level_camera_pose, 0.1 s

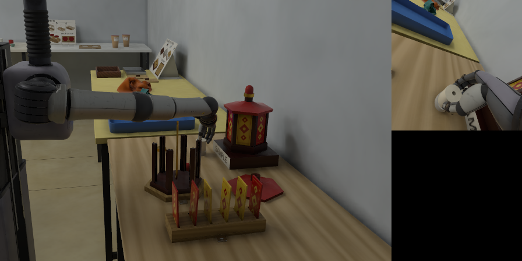R 40 509 1424, -24 97 10, 38 0 92, 34, tips 13 14 105, 18 62 106, 3 61 105, -10 57 102. Base. Camera 564, 1 31 95, 100 -4 0
R510627606476597510538500592034t500500500i500500500m500500500r500500500 B500500500

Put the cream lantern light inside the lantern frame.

R510627606476597510538500592019t501511498i500495499m500498499
